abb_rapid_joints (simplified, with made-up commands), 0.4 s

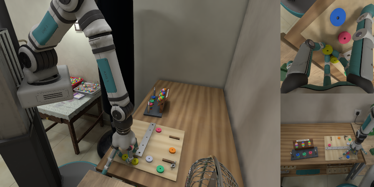R joints 51 44 120 1 15 -6, 325 -325 25, 0 0 -100, 69 -72 0, 30, tips 0 -21 146, 108 -36 133, 14 19 146, -14 19 146, -112 -37 129. Torso joints 744. Camera 169 -811 612, 38 80 -46, 90 -43 1
MoveAbsJ [50.9,44.4,120.5,0.7,15.1,-5.6], v10, fine, tool0;
g_MoveTo 29.5;
Set_thumb [0.0,-21.5,146.0];
Set_index [108.5,-35.6,133.0];
Set_middle [13.7,19.0,146.3];
Set_ring [-13.8,18.9,146.3];
Set_little [-112.5,-36.7,129.5];
Set_torso [744.4];

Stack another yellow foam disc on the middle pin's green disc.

MoveAbsJ [50.7,42.4,121.3,0.6,16.2,-5.3], v30, fine, tool0;
g_MoveTo 11.3;
Set_thumb [0.0,-13.6,142.4];
Set_index [104.8,-34.4,135.9];
Set_middle [9.7,13.1,143.6];
Set_ring [-9.9,13.1,143.6];
Set_little [-104.7,-34.2,136.3];
